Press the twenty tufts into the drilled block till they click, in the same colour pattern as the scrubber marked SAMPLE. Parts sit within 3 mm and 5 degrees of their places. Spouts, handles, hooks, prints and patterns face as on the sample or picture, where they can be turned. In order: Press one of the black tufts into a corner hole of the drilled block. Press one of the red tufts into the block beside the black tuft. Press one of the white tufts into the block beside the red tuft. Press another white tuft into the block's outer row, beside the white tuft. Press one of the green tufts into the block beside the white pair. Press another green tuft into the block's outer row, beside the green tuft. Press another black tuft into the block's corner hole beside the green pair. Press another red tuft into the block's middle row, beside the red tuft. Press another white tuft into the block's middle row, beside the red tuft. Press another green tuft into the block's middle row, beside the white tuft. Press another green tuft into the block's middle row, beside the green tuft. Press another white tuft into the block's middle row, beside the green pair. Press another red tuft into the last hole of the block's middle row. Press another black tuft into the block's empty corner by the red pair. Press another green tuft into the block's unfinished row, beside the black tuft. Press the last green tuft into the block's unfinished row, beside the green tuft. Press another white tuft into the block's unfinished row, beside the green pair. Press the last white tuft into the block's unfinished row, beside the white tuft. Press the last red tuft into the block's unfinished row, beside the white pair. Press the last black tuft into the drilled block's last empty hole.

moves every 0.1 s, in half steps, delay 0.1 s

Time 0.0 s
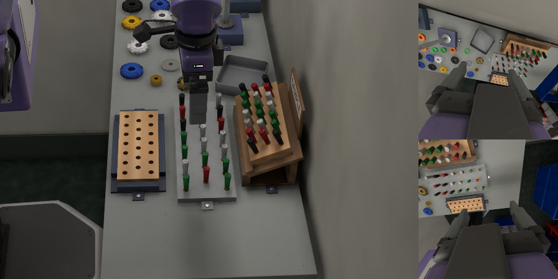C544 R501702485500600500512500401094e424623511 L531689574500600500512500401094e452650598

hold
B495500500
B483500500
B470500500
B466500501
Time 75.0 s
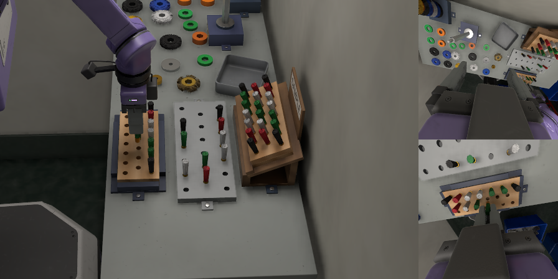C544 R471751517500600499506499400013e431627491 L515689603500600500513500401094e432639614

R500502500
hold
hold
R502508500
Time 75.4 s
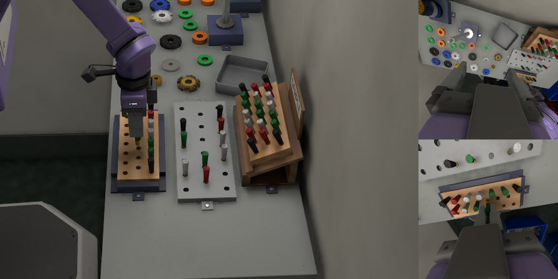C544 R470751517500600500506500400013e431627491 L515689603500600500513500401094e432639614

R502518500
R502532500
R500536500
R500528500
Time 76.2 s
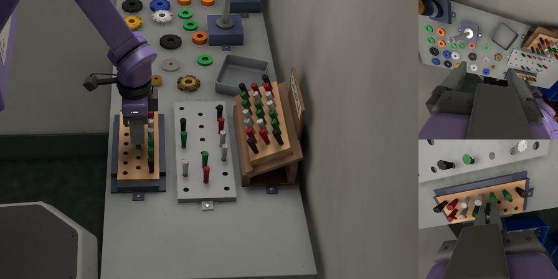C544 R471757517501600499506499400013e435629494 L515689603500600500513500401094e432639614

R500506500500500500510
R500506500500500500506
hold
hold
R500494500
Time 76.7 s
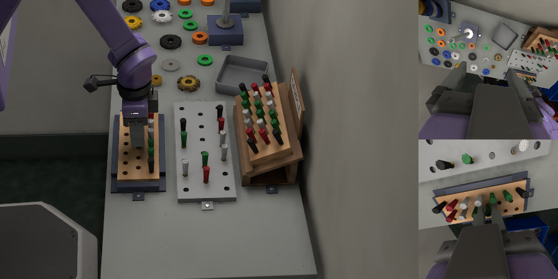C544 R471758517501600499506499400019e436630494 L515689603500600500513500401094e432639614

R498474500
R500454498
R501460485
R500480475
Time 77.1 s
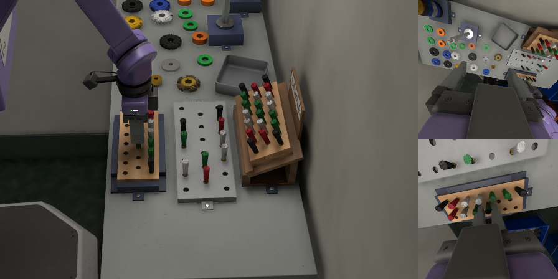C544 R471753517501600500506500400019e432627491 L515689603500600500513500401094e432639614

R501508477
R503522487
R501530496
R500528500
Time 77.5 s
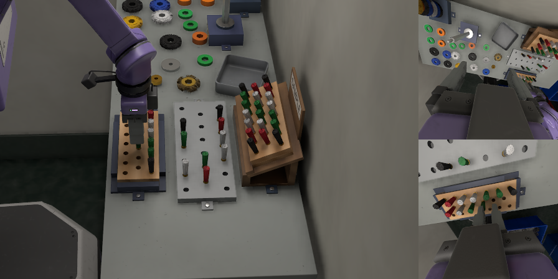C544 R471753514501600500506500400019e433627490 L515689603500600500513500401094e432639614

hold
R500528498
hold
hold
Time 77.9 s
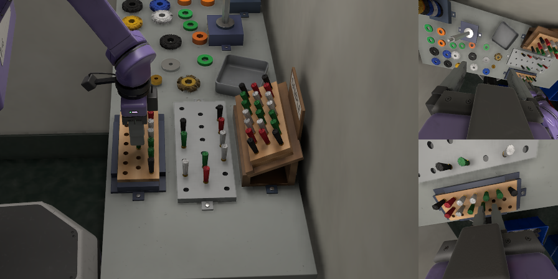C544 R471753514501600501506501400018e433628489 L514688603500600500513500401094e432639614

hold
R500508498
R505490497
R529478485
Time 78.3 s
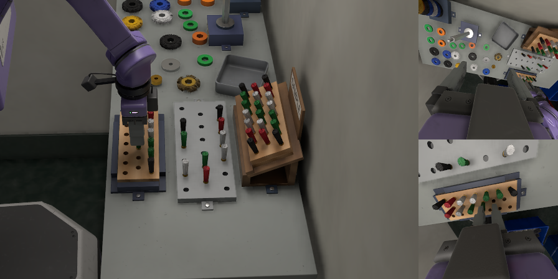C544 R471753514501600501506501400019e433627489 L515689603500600500513500401094e432639614

R559472472498500500509
R586480457
R603498449e550534459
R607518448e560544467
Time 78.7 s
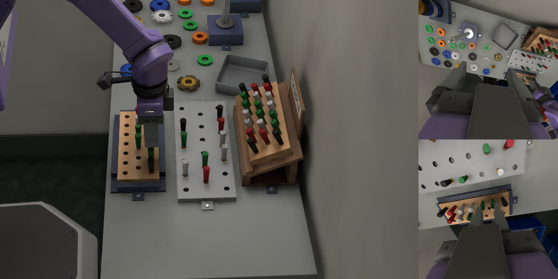C544 R484750508500600500506500400028e436630483 L515688603500600500513500401094e432639614

R596534455e562550475
R563550471e556546493
R530556487e544540504
R506544499e527526508
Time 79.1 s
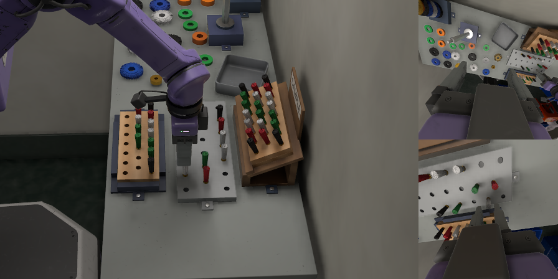C544 R496757501500600500506500400028e446638480 L515689603500600500513500401094e432639614

hold
hold
R500500500
hold
